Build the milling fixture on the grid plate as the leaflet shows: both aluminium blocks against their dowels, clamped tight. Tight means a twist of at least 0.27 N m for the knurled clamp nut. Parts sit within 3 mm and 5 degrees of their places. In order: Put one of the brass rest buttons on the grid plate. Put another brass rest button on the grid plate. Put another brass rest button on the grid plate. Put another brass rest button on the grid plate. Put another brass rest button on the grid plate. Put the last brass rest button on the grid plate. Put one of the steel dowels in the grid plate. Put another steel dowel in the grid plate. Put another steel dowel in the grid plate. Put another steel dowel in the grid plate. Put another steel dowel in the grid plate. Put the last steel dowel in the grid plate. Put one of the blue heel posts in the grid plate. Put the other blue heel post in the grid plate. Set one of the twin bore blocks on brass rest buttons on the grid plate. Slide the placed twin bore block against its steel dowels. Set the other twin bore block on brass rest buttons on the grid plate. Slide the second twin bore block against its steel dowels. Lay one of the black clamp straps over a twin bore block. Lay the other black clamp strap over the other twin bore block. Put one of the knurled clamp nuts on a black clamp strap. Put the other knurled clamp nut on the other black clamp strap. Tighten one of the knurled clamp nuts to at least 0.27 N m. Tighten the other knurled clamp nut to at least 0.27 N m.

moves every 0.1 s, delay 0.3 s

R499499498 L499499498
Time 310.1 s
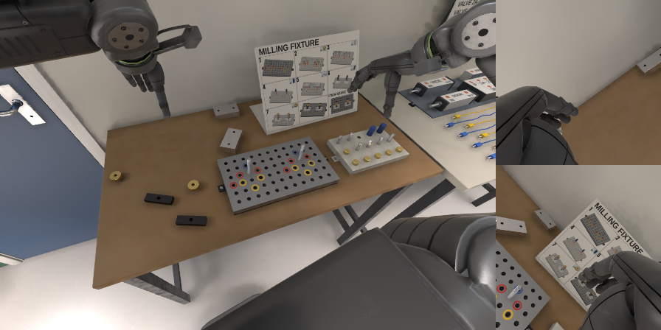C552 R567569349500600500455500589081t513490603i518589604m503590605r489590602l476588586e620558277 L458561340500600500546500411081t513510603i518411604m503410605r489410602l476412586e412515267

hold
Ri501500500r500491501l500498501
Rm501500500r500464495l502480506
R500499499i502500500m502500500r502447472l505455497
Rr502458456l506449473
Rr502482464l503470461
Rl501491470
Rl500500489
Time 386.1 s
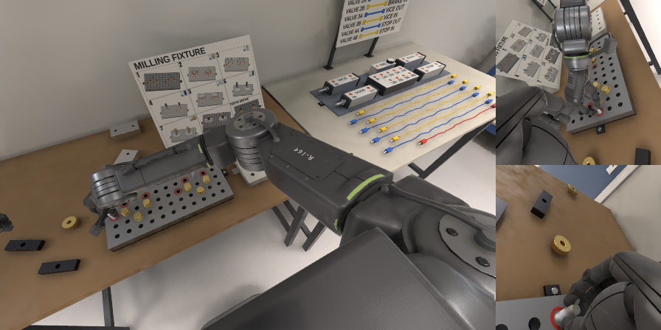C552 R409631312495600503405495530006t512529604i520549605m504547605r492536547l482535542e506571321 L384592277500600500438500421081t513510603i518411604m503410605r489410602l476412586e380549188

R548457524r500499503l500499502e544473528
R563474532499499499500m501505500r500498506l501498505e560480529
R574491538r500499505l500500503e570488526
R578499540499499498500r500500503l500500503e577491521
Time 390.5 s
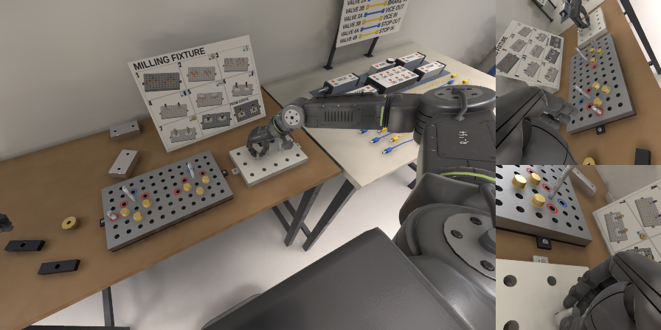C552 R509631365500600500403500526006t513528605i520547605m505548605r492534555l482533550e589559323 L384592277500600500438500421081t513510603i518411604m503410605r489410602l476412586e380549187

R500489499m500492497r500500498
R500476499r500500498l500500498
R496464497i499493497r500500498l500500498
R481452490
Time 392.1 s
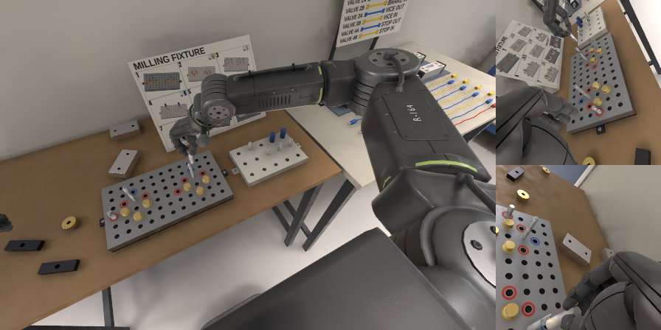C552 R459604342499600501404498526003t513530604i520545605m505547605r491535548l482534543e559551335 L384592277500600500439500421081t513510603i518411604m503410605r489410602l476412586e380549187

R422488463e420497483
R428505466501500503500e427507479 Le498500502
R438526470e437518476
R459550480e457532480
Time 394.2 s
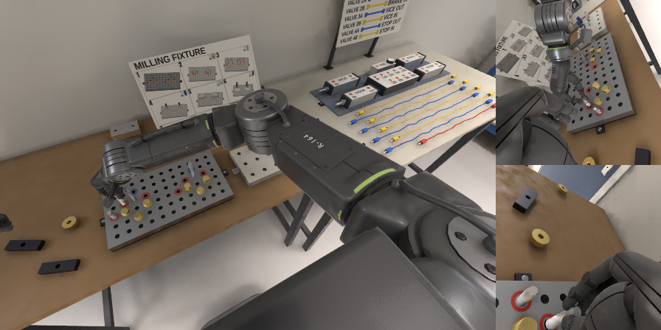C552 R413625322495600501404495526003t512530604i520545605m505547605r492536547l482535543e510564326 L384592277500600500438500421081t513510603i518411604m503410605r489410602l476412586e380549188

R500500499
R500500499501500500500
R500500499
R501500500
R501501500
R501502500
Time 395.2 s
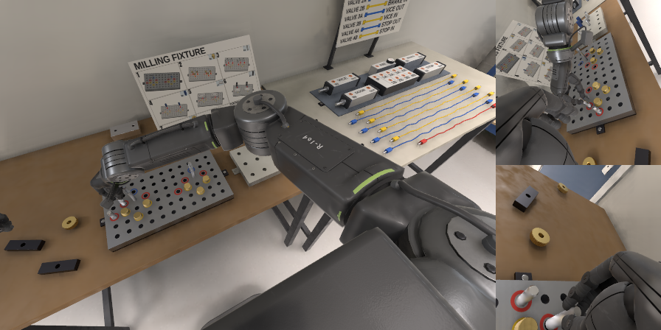C552 R412626322496600502404495526003t512530604i520545605m505547605r492536547l482535543e509565325 L384592277500600500438500421081t513510603i518411604m503410605r489410602l476412586e380549187

R502506499
R502506499
R501506499
R501505499
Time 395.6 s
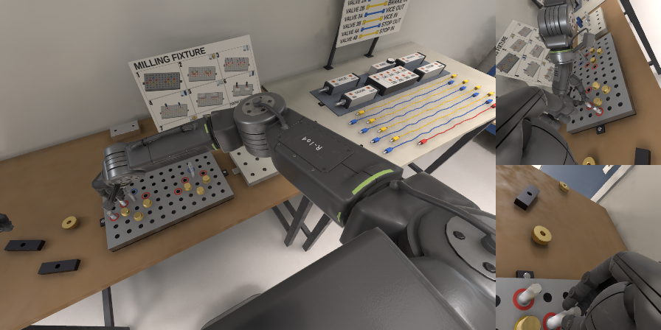C552 R412628322496600502404495526003t512530604i520545605m505547605r492536547l482535543e509565325 L384592277500600500438500421081t513510603i518411604m503410605r489410602l476412586e380549188

R501505498
R502505498
R502504499
R502502499
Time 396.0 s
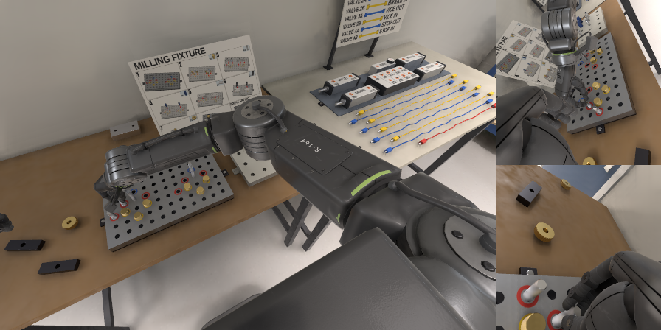C552 R412630322496600502404495526003t512530604i520545605m505547605r492536547l482535543e509567324 L384592277500600500438500421081t513510603i518411604m503410605r489410602l476412586e380549187

hold
hold
Rt500506498i499498499m500496498
R501499499t500499500i500499500m500499500
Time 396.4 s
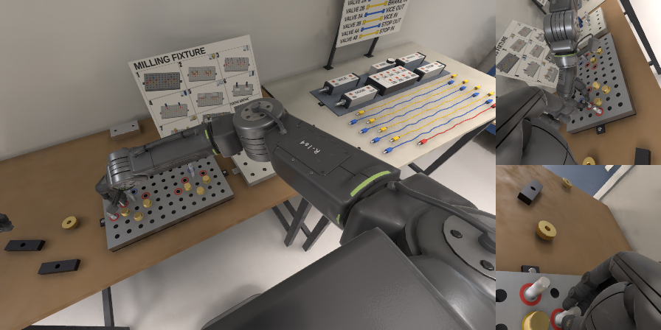C552 R412631321495600502404495526003t512530604i520545605m505547605r492536547l482535543e509568324 L384592277500600500438500421081t513510603i518411604m503410605r489410602l476412586e380549187

Ri500501500m500501500
R501496499t500498500i500501500m500502500
R502484499t500498500i500502500m500502500
R502468500t500501500i500500499m500499500e503479506
R506448502t500496500i500506500m500506500r500500501l500500501
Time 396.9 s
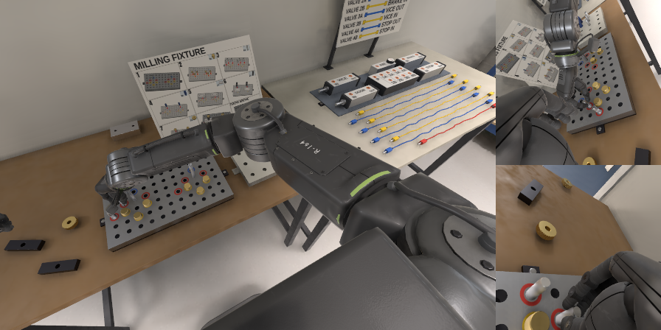C552 R412631321496600502404495526006t512528604i520546605m505548606r492536547l482535543e509568324 L384592277500600500438500421081t513510603i518411604m503410605r489410602l476412586e380549188

R513437507i500509500r500499503
R530444517500501500500m500506500r500497504l500498504
R549460528499502499500r500499505l500499503e546475522
R564482537499503499500r500499503l501498503e559486522
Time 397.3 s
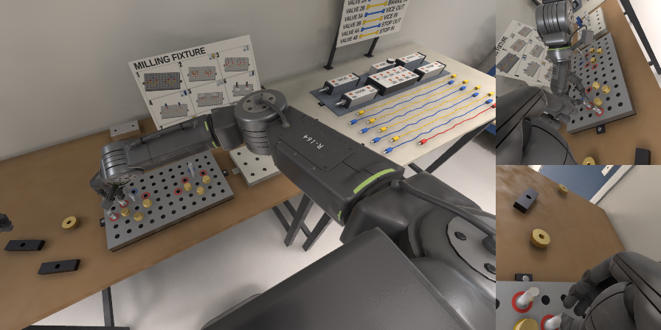C552 R413623321495600502404495526009t512527604i520548605m505550606r492536547l482535543e510563326 L384592277500600500438500421081t513510603i518411604m503410605r489410602l476412586e380549187

R572497541r500500502l501499502e566493519
R575506543499503499500r500500502l501499502e569498514
R575510543499503498500r500500502e568499509
R575511543499503498500r500500502l500500501 Le500500502
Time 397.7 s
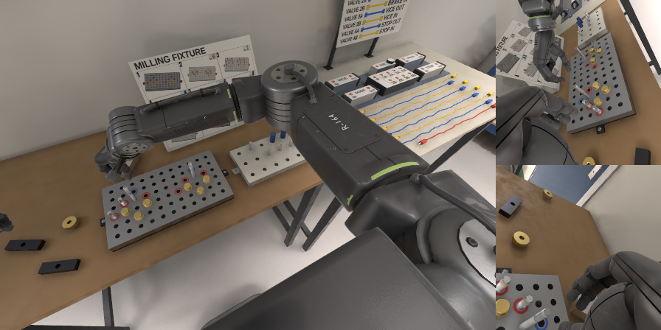C552 R425609329496600502404495528020t512523604i520556605m505556606r492534552l482533547e523554333 L384592277500600500438500421081t513510603i518411604m503410605r489410602l476412586e380549188

R575511543499503498500
R576511543r500500501l500501501
R576512543499503498500
R575512543
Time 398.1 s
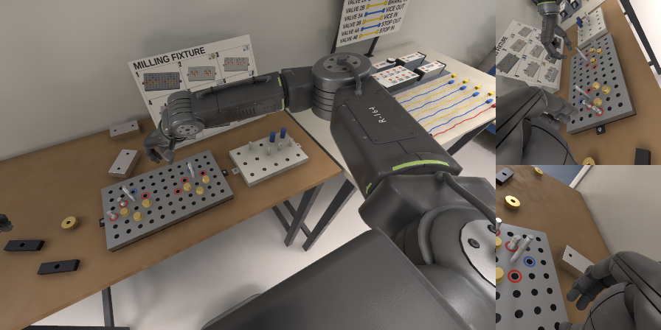C552 R447611343496600502405496531020t512523604i520556605m505556606r492534554l482532549e545553336 L384592277500600500438500421081t513510603i518411604m503410605r489410602l476412586e380549187

R574511543499503498500
R574511543500503499500
R573512542500503499500
R567519538500503499500e531506486
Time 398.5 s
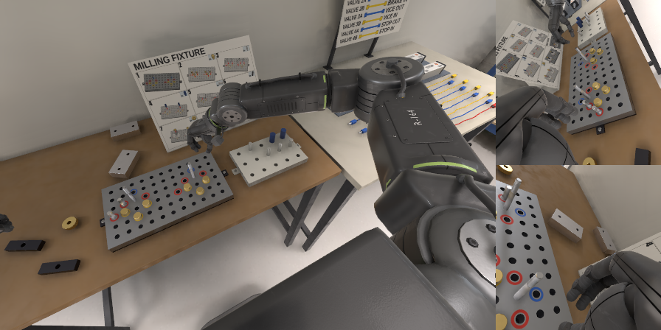C552 R471615357498600501406498534020t512523604i520556605m505556606r492534555l482533550e565554334 L384592277500600500438500421081t513510603i518411604m503410605r489410602l476412586e380549187

R557527532500503498500
R538533521
R521533511500501499500
R508525503
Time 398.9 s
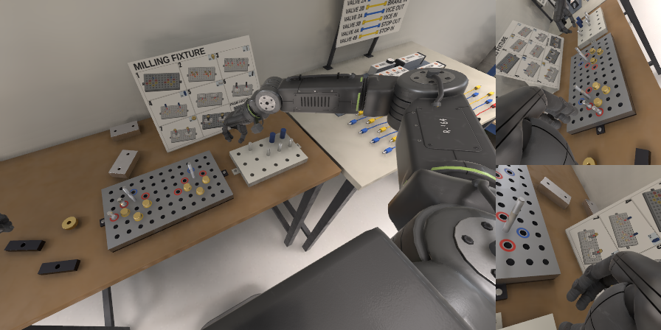C552 R494619370499600500407499537020t512523604i520556605m505556606r492534555l482533550e580556329 L384592277500600500438500421081t513510603i518411604m503410605r489410602l476412586e380549187

hold
hold
hold
hold
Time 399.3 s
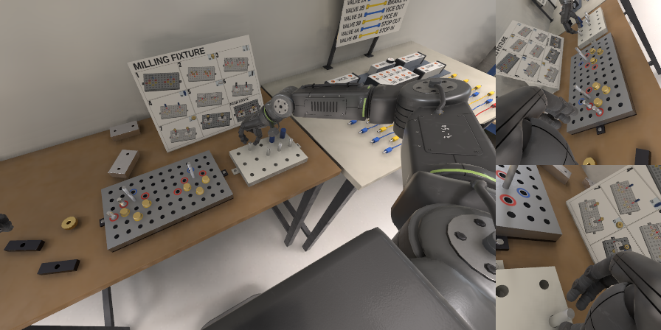C552 R503629376500600500408500538020t512523604i520556605m505556606r492534555l482533550e581559327 L384592277500600500439500421081t513510603i518411604m503410605r489410602l476412586e379549187

hold
hold
R500499500
R499499499
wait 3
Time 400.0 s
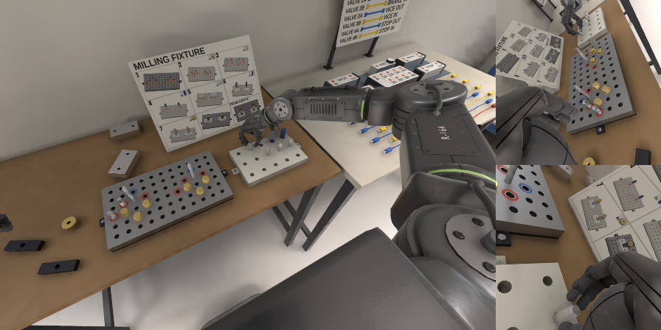C552 R504631376500600500408500538020t512523604i520556605m505556606r492534555l482533550e581560327 L384592277500600500438500421081t513510603i518411604m503410605r489410602l476412586e380549187

hold
R501500500t500504501i500496501m500495500
R501501500m500494500
Rt500504500i500495500m500494500
Rt500506500i500493500m500495500
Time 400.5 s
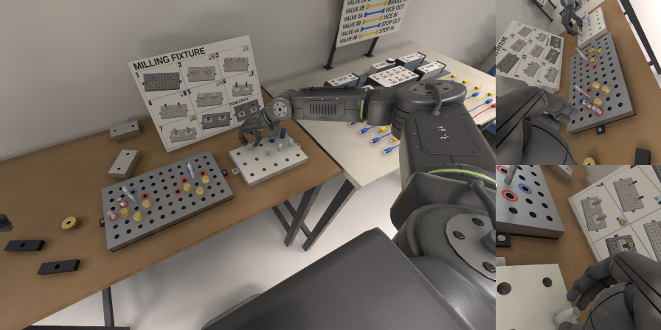C552 R503631376500600500408500538020t512523604i520556605m505556606r492534555l482533550e581560327 L384592277500600500438500421081t513510603i518411604m503410605r489410602l476412586e380549187

Rt501505499i500497499m500498499
Rt501510497i499495498m500496498r500500498l500500499
Rt501513495i498494497m500494497l500500498
Rr500500497l501500498
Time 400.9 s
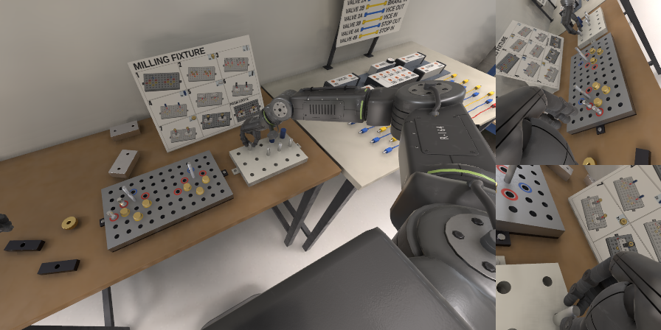C552 R503631376500600500408500538007t512529605i520549606m505549606r492534555l482533550e581560327 L384592277500600500438500421081t513510603i518411604m503410605r489410602l476412586e380549187

R501495499i499493498m500494497l501500498
R501490499r500500498l501500498
R500477499t501511496m500493497r500500498l500500498
R497464497t501512496r500500498l500500498
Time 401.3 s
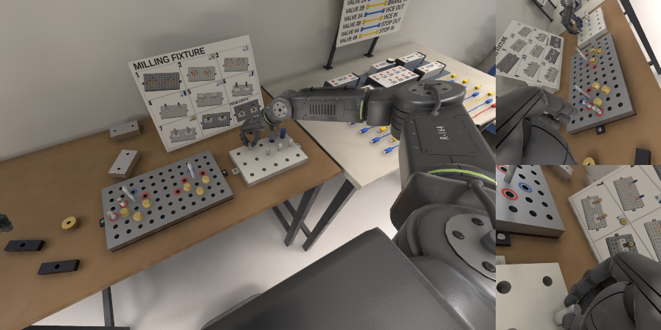C552 R503631376500600500408500538004t513532604i520548605m505548605r492534553l482533548e581560327 L384592277500600500438500421081t513510603i518411604m503410605r489410602l476412586e380549187

R484453489500501500500r500500498l500500498e500481502
R468449479500501501500r500500498e494477505
R450457468500502501500r500501498l500501498
R438469461500502501500
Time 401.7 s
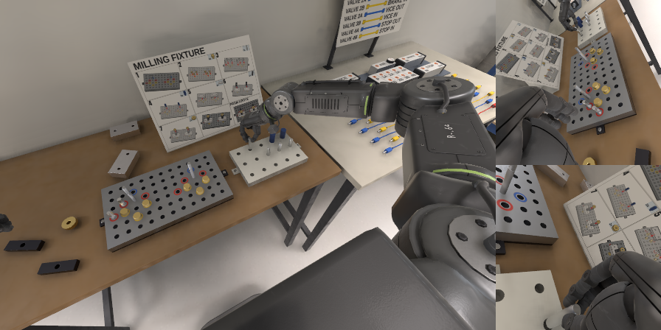C552 R503624376500600500408500538004t512531604i520548605m506548605r492534550l482533545e582558327 L384592277500600500438500421081t513510603i518411604m503410605r489410602l476412586e380549187

R431479456501502501500
R428483455501502502500
R427485454t502513495r499501499l500501499e446494516
R427485453500502502500e440495515
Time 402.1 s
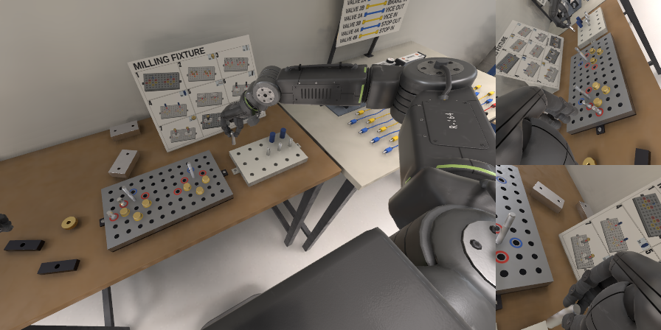C552 R487611366499600500408499540004t512531604i520548605m506548605r492534548l482534543e578552330 L384592277500600500439500421081t513510603i518411604m503410605r489410602l476412586e379549187

R427485453500502502500e435494511
R428485453500503502500e433497507
R428485454e430497502
R429488455501502502500e426498496
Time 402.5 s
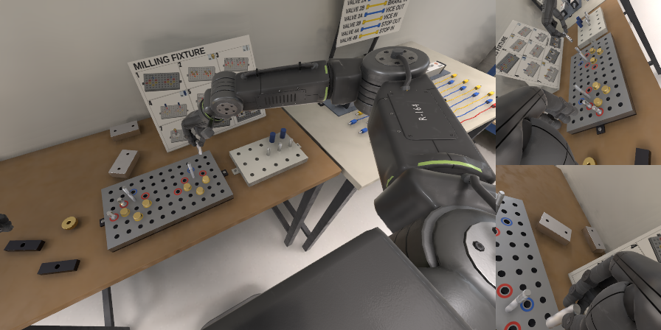C552 R463606352498600501409498542004t513532604i520548605m506548605r491535547l482535543e562550335 L384592277500600500438500421081t513510603i518411604m503410605r489410602l476412586e380549187

R432501456501502502500e427504491
R438518460501502502500
R456541471
R475557483
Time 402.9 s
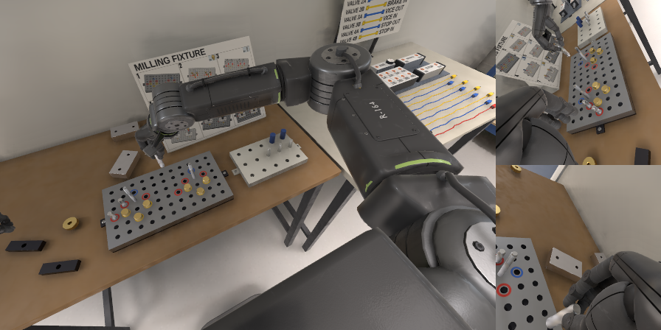C552 R440603337497600501410497544004t513532604i520548605m506548605r491535547l482535543e540549336 L384593277500600500438500421081t513510603i518411604m503410605r489410602l476412586e380549187

R492559493e485535492
R500550498
R503532500
hold
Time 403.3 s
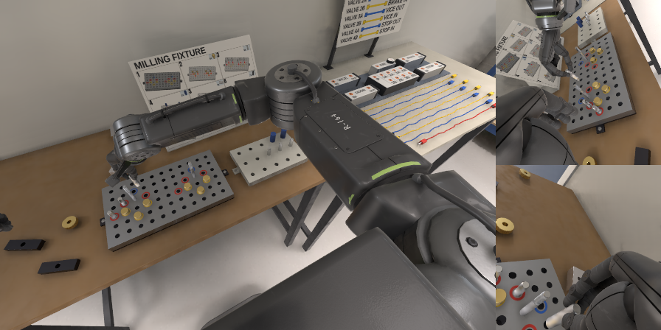C552 R426614329496600502411496546004t513532604i520548605m506548605r491535547l482535543e522555332 L384592277500600500439500421081t513510603i518411604m503410605r489410602l476412586e380549188

hold
hold
hold
hold
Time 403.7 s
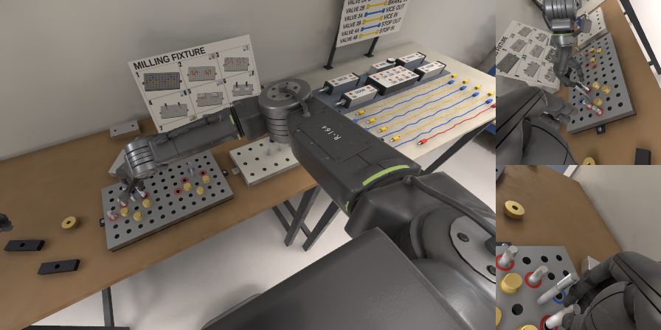C552 R425625328496600502411496546004t513532604i520548605m506548605r491535547l482535543e520562331 L384592277500600500438500421081t513510603i518411604m503410605r489410602l476412586e380549187

hold
hold
R502499500
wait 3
R503500500501501501500
hold
hold
R502501500
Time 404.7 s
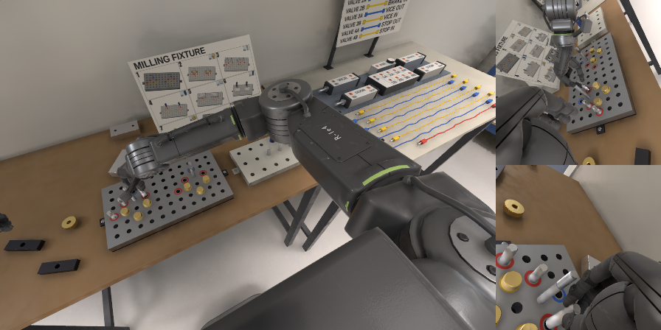C552 R426625329496600502411495546004t513532604i520548605m506548605r491535547l482535543e521562331 L384592277500600500438500421081t513510603i518411604m503410605r489410602l476412586e380549187

R501502500
R501503500
R501503500
R502504499
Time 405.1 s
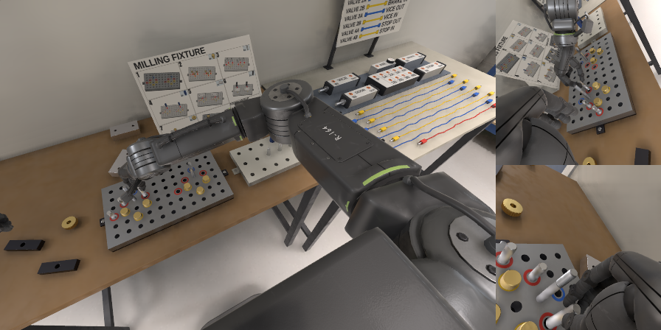C552 R426625329495600503412494547004t513532604i520548605m506548605r491535547l482535543e521563331 L384592277500600500438500421081t513510603i518411604m503410605r489410602l476412586e380549187

R502504499
R502505499
R502505499
R502506499
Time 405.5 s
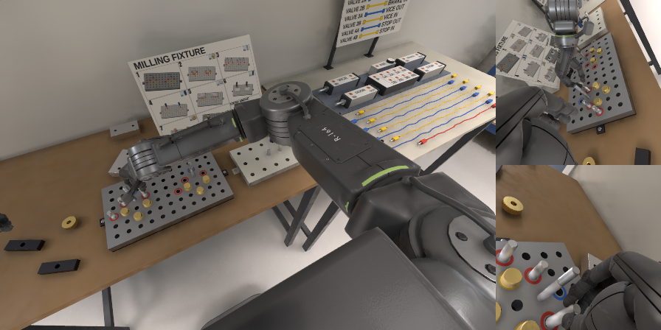C552 R426627329495600503412494547004t513532604i520548605m506548605r491535547l482535543e521564331 L384592277500600500438500421081t513510603i518411604m503410605r489410602l476412586e380549187

R502506499t502512496m499492496r500501499
R502506499
R502506499
R502505499
